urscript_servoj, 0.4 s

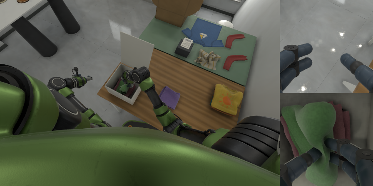R joints -42 5 108 22 -70 152, 414 145 105, 5 14 -99, -33 -93 -15, 3, tips 0 -14 144, 12 5 147, -12 7 146. L joints 55 -10 124 50 -104 46, 409 458 135, 63 27 -73, 22 -96 -17, 40, tips 0 29 146, 12 -28 146, -12 -28 147. Torso joints 621. Base. Camera 87 10 821, 35 5 -93, 15 -99 0
servoj([-0.7323, 0.0924, 1.8897, 0.3898, -1.2251, 2.6538]) # right
rq_move(250) # right
set_thumb([0.000, -0.014, 0.144]) # right
set_index([0.012, 0.005, 0.147]) # right
set_middle([-0.012, 0.007, 0.146]) # right
servoj([0.9555, -0.1822, 2.1649, 0.8747, -1.8173, 0.8064]) # left
rq_move(174) # left
set_thumb([0.000, 0.029, 0.146]) # left
set_index([0.012, -0.028, 0.146]) # left
set_middle([-0.012, -0.028, 0.147]) # left
set_torso([0.621])
set_base([0.000, 0.000, 0.0000])

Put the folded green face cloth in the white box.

servoj([-0.7046, 0.0333, 1.8855, 0.4403, -1.1427, 2.5936]) # right
rq_move(254) # right
set_thumb([0.000, 0.017, 0.127]) # right
set_index([0.012, -0.020, 0.132]) # right
set_middle([-0.012, -0.017, 0.133]) # right
